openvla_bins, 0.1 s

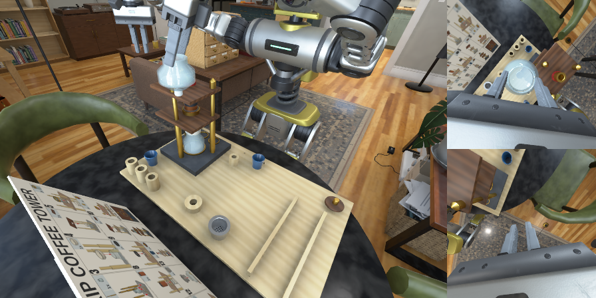R -274 -337 691, -4 77 64, -100 -1 -5, 17. L -105 -205 450, -37 67 64, 19 -62 76, 55. Base. Camera 1296, 4 -77 -64

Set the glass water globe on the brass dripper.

128 128 128 128 128 128 40 129 109 140 127 137 135 105 128 128 128
